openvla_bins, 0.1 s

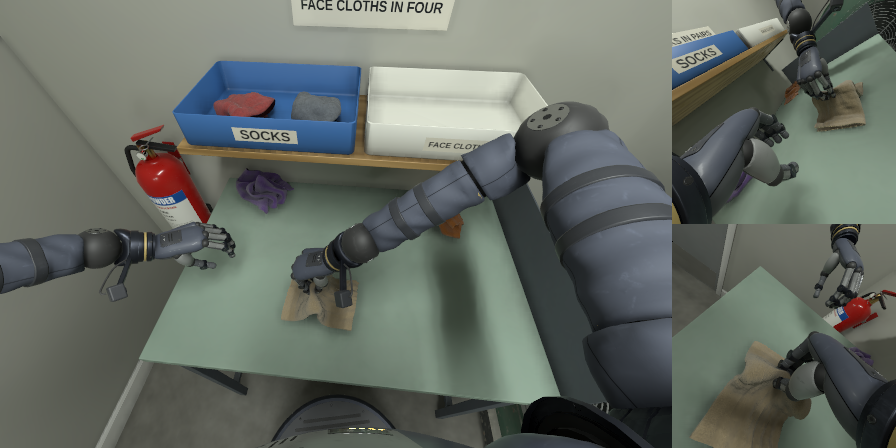R -60 154 653, -1 62 78, -99 -12 9, 4, tips 15 33 125, 21 51 126, 3 52 126, -12 47 122, -27 49 109. L -272 81 643, 39 43 82, -83 55 10, 40, tips 15 -19 124, 21 -74 125, 4 -75 125, -13 -75 122, -28 -77 109. Base. Head -6 52. Camera 1486, 0 -62 -78

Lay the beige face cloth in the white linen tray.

129 122 121 128 127 128 0 128 128 128 128 128 128 128 128 128 128 128 128 128 128 128 128 128 128 128 128 128 107 128 128 128 128 128 128 128 128 128 128 128 128 128 128 128 128 128 128 128 128
